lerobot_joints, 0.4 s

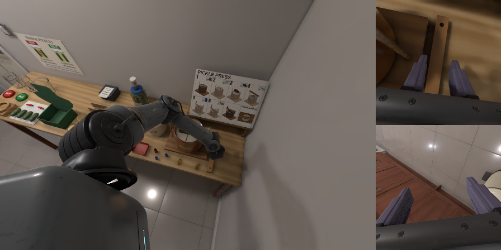R joints 1 34 -69 86 -70 -34 -139, -32 -165 818, -63 10 -77, 76 -8 -64, 94. L joints 34 46 -78 73 -27 -58 -31, 459 436 858, 30 50 -81, 86 -51 1, 40. Torso joints 731. Base. Head 75 57. Camera 178 68 1771, 14 52 -84, 97 -25 0
{"right_j1.pos": 0.6, "right_j2.pos": 34.4, "right_j3.pos": -68.9, "right_j4.pos": 86.1, "right_j5.pos": -70.1, "right_j6.pos": -33.7, "right_j7.pos": -139.3, "right_grip.pos": 100, "left_j1.pos": 33.6, "left_j2.pos": 45.6, "left_j3.pos": -78.1, "left_j4.pos": 73.3, "left_j5.pos": -27.4, "left_j6.pos": -58.1, "left_j7.pos": -30.8, "left_grip.pos": 42, "t1.pos": 731.3, "forward.pos": 0.0, "left.pos": 0.0, "turn_left.pos": 0.0, "pan.pos": 75.4, "tilt.pos": 57.2}

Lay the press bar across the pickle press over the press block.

{"right_j1.pos": 0.6, "right_j2.pos": 34.4, "right_j3.pos": -68.9, "right_j4.pos": 86.1, "right_j5.pos": -70.1, "right_j6.pos": -33.8, "right_j7.pos": -139.2, "right_grip.pos": 100, "left_j1.pos": 34.0, "left_j2.pos": 40.5, "left_j3.pos": -82.0, "left_j4.pos": 61.1, "left_j5.pos": -20.9, "left_j6.pos": -51.3, "left_j7.pos": -34.4, "left_grip.pos": 42, "t1.pos": 731.2, "forward.pos": 0.0, "left.pos": 0.1, "turn_left.pos": 0.0, "pan.pos": 75.2, "tilt.pos": 57.2}
